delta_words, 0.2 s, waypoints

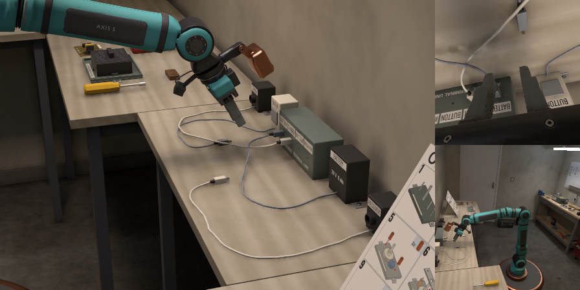R 37 628 1591, 44 89 13, -28 0 96, 32. Camera 1567, -1 40 92, 100 2 0

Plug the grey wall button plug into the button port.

R left 58 down 16 away 15 tipaway 0
